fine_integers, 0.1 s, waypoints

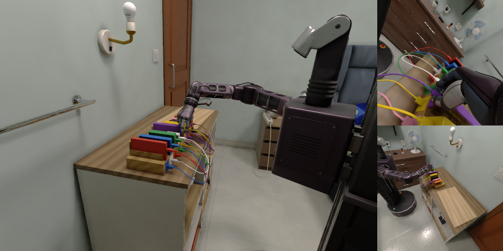R 525 -8 882, 12 8 -99, -37 93 4, 8, tips 14 27 104, 21 48 106, 5 48 105, -8 36 47, -18 35 43. Base. Camera -15 631 1214, 59 -73 -34, -77 -64 3
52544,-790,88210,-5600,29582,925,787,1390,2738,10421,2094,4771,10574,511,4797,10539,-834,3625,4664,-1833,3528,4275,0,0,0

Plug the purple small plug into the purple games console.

53109,-773,88237,-5633,29444,965,0,1241,4470,9809,1818,3726,10168,457,3963,10121,-840,3638,4629,-1771,3436,4290,16,-14,0
